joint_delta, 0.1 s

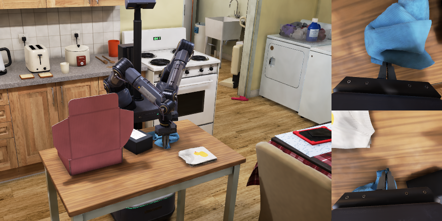R joints -1 56 15 78 -39 57 36, 562 -110 23, 1 0 -100, -2 -100 0, 4. L joints -28 51 3 102 -30 41 34, 415 -12 23, 0 -1 -100, -37 -93 1, 2. Torso joints 536. Base. Camera 2046 -980 943, -80 47 -38, 49 87 3

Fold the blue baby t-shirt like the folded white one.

R490486499487515529515497 L498473508511509524492498 B500500500
